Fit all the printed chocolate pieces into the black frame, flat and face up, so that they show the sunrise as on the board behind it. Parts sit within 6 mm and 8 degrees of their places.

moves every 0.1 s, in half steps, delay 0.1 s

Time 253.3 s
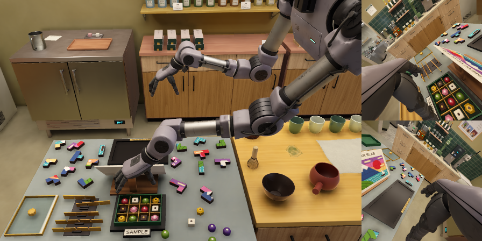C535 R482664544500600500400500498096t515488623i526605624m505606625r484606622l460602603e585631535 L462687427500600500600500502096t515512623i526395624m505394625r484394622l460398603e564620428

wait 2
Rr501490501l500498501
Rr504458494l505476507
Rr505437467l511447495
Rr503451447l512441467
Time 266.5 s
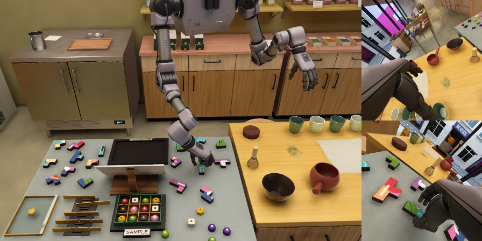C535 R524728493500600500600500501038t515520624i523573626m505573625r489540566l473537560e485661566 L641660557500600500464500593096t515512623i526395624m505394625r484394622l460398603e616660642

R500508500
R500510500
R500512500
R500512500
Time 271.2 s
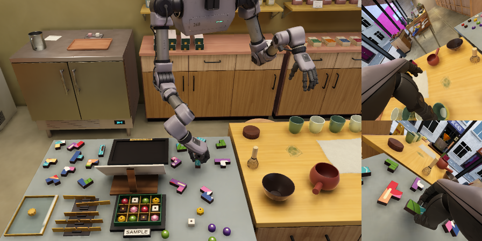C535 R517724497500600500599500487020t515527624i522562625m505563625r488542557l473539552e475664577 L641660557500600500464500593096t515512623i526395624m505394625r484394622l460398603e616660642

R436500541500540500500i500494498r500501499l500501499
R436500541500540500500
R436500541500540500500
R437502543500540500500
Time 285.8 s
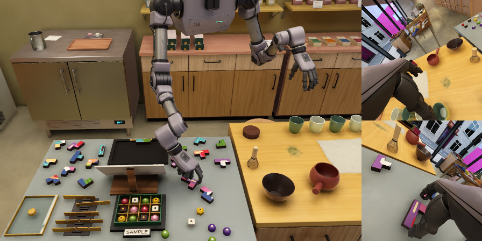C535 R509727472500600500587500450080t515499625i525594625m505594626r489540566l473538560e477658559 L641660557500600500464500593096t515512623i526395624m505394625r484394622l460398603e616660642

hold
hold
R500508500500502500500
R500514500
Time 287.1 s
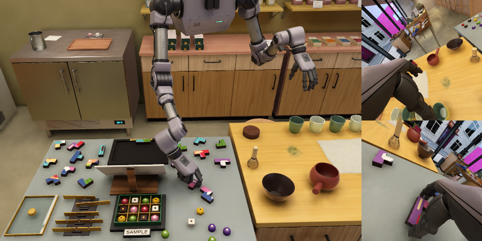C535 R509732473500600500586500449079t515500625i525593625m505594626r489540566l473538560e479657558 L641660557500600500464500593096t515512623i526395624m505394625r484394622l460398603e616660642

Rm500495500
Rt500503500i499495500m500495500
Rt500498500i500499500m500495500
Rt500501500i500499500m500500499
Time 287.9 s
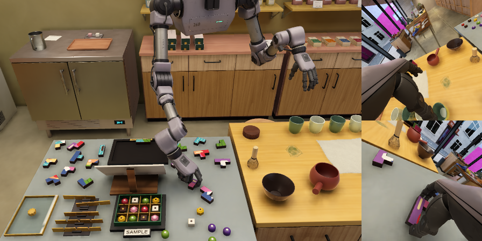C535 R509732473500600500586500449071t515503624i524589625m505589625r489540563l473538557e479657558 L641660557500600500464500593096t515512623i526395624m505394625r484394622l460398603e616660642

R500480500r500500497l500500498
R500470500r500500497l500500498
R500470500m500496500r500500497l500500498
R500476500
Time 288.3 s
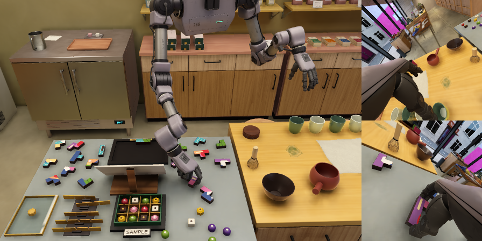C535 R509727473500600500586500449070t514502624i524588625m505588625r489540560l473538555e477658560 L641660557500600500464500593096t515512623i526395624m505394625r484394622l460398603e616660642

R495482506498504501500r500501497l500501498
R486486518500512500500
R475490537500522500500
R464496548501532502500r500501499l500501498
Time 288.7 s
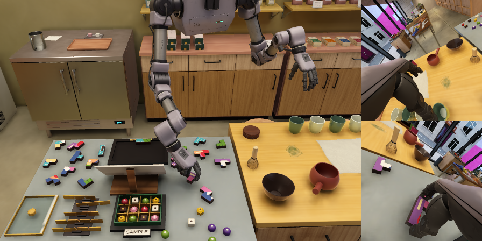C535 R506724476500600500582500443070t514503624i524588625m505588625r488541557l473539553e474661566 L641660557500600500464500593096t515512623i526395624m505394625r484394622l460398603e616660642

R458498557500538500500
R455500557500542500500
R454500555500542500500t501511501r500501499l500501499
R456500551500542500500
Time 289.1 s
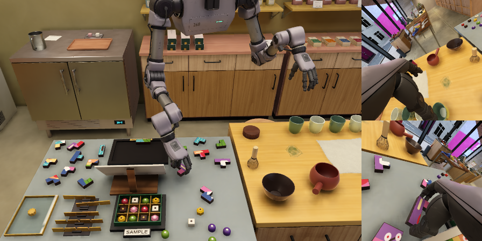C535 R497724488500600500562500422070t514503624i524588625m505588625r488542556l472540551e467664584 L641660557500600500464500593096t515512623i526395624m505394625r484394622l460398603e616660642

R456502548500540500500
R455502547500540500500
R456500544500540500500
R456500541500540500500
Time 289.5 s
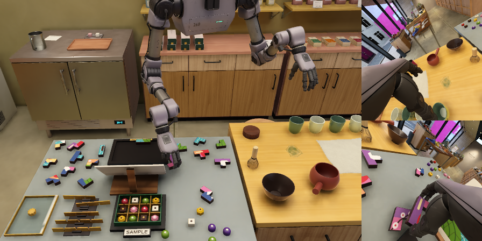C535 R488724497500600500538500407070t514503625i524588625m505588625r488543555l472540550e461664598 L641660557500600500464500593096t515512623i526395624m505394625r484394622l460398603e616660642

R456500538500540500500
R455502537500540500500
R455500534500540500500
R456500531501542502500
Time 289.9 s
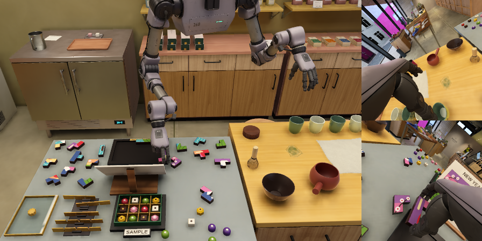C535 R479724505500600500510500401070t514503625i524588625m505588625r488543555l472540550e458663607 L641660557500600500464500593096t515512623i526395624m505394625r484394622l460398603e616660642

R456500528501542502500
R457502526500540500500
R455502524498540501500
R456500521500540500500
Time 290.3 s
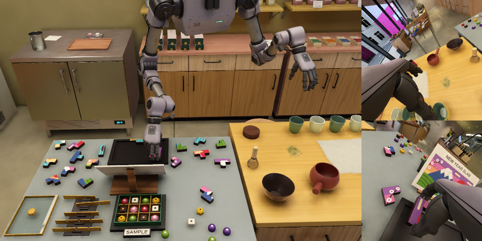C535 R470724510500600500481500402070t514503625i524588625m505588625r488543555l472540550e455661613 L641660557500600500464500593096t515512623i526395624m505394625r484394622l460398603e616660642

R459500519500540500500
R458500517500540500500
R457500516501540502500
R456500511501542502500
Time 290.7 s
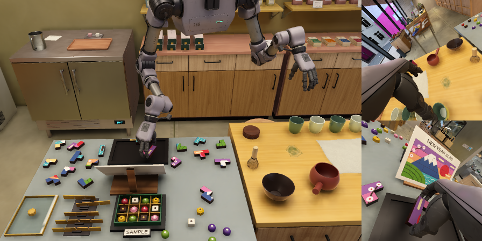C535 R461724514500600500454500411070t514503625i524588625m505588625r488543555l472540550e453660614 L641660557500600500464500593096t515512623i526395624m505394625r484394622l460398603e616660642

R456500508501542502500
R455500507500540500500
R456500506500540500500
R455500504500542500500
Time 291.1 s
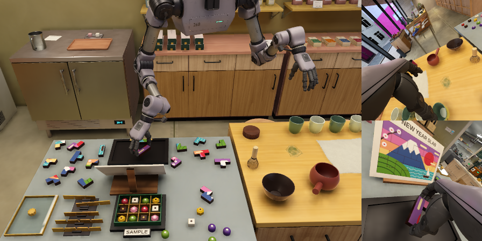C535 R452724516500600500430500429070t514503625i524588625m505588625r488543555l472540550e450660612 L641660557500600500464500593096t515512623i526395624m505394625r484394622l460398603e616660642

R457498500501540502500t502510500
R458498497501540502500
R456500496501540502500
R456500491498540501500
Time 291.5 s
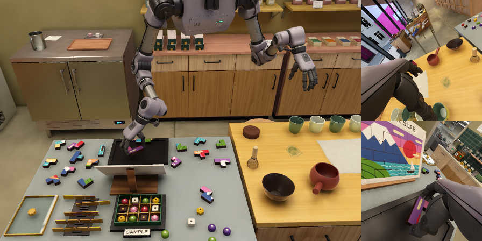C535 R443724515500600500413500451070t515502624i524588625m505588625r488543555l472540550e448660606 L641660557500600500464500593096t515512623i526395624m505394625r484394622l460398603e616660642

R456500488500540500500
R456500488500540500500
R456500486501540502500
R457500483501540502500
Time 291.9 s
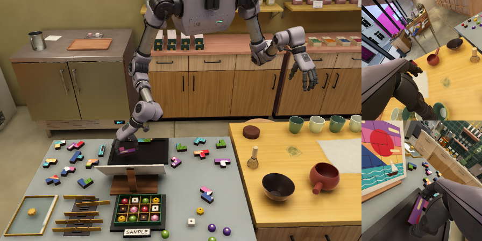C535 R434724513500600500402500478070t515502624i524588625m505588625r488543555l472540550e445659598 L641660557500600500464500593096t515512623i526395624m505394625r484394622l460398603e616660642

R462502484500536500500
R472508486500526500500
R482512493501516502500
Rt500511500
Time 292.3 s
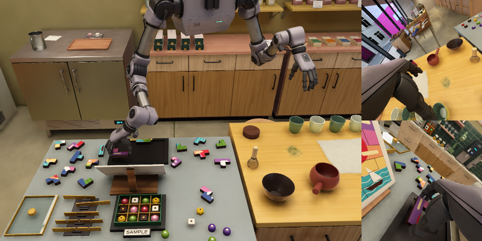C535 R428725510500600500400500498070t515502624i524588625m505588625r488543555l472540550e445659590 L641660557500600500464500593096t515512623i526395624m505394625r484394622l460398603e616660642

hold
hold
hold
hold
hold
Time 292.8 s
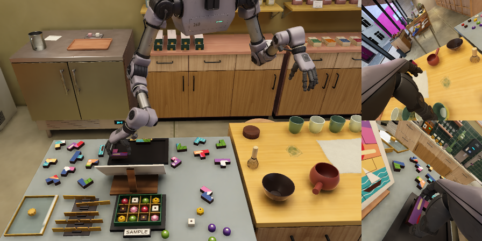C535 R427725510500600500400500498070t515503624i524588625m505588625r488543555l472540550e445659590 L641660557500600500464500593096t515512623i526395624m505394625r484394622l460398603e616660642

hold
R500502500
R499506498
R498510497
R499512498
R500510500
